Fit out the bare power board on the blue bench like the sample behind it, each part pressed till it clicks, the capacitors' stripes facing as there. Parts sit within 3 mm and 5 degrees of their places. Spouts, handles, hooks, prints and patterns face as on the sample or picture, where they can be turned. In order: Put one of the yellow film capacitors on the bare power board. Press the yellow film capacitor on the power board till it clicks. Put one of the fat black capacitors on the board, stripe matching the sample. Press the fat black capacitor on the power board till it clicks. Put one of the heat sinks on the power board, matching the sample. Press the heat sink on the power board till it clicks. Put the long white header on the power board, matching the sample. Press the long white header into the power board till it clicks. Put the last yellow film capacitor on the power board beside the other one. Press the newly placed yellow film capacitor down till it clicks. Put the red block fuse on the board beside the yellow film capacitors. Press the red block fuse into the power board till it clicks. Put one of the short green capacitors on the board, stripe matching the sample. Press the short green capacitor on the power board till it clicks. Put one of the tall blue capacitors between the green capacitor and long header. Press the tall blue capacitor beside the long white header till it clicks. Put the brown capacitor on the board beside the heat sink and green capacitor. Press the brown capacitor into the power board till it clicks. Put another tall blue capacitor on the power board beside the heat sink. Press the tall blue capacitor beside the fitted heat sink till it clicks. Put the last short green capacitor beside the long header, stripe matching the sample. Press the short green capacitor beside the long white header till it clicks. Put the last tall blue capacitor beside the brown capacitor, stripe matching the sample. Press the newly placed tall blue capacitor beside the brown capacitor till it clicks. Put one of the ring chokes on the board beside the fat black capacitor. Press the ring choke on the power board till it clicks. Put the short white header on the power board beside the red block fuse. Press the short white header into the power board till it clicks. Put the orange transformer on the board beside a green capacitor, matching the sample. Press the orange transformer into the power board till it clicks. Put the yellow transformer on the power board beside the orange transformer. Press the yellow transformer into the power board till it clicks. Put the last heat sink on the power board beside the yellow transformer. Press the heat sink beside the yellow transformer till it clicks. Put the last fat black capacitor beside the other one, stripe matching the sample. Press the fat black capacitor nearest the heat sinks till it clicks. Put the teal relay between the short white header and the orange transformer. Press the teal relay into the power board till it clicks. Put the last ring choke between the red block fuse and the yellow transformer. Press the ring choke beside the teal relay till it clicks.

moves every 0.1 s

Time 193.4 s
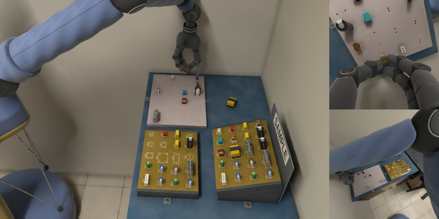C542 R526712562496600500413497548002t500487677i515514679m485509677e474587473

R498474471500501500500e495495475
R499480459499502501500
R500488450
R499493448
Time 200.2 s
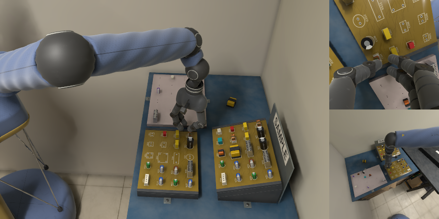C542 R522715468492600503414492550009t500485675i515518678m485517678e448593397

R505514495t500495502
R504516496t500492504
R502517497t500487507
R498516499t500482509
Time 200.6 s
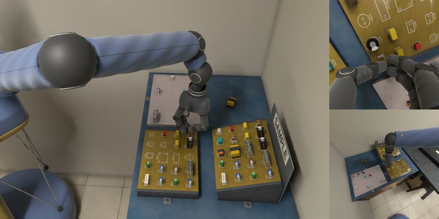C542 R525716467493600503414492550000t500495669i515518678m485517678e450595398

R494513501t500477511
R489506505t500474512
R485497507t500472512
R488490506t500474510
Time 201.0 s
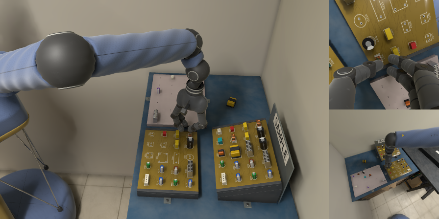C542 R522715468493600503414492550011t500484676i515518678m485517678e448593397

R493486503t500479507
R497488501
Rt500509497
Rt500516495
